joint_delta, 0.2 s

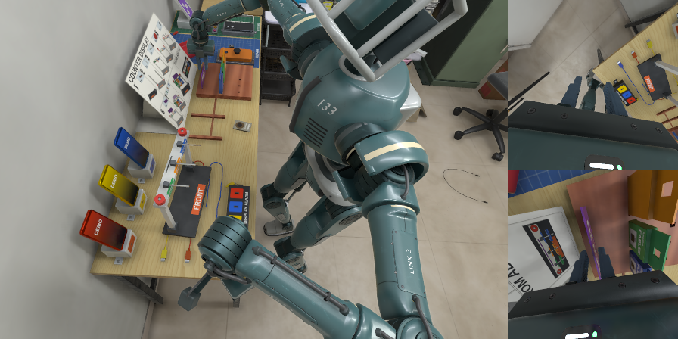R joints 91 88 -121 71 -79 61 -94, 327 -645 62, 1 1 -100, -96 27 -1, 20. L joints 100 70 -86 114 99 -102 -114, 392 325 294, -1 2 -100, 37 -93 -2, 42. Torso joints 465. Base. Camera 409 456 906, -18 -51 -84, -97 24 6

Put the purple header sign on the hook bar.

R477486489485522471491500 B500500500
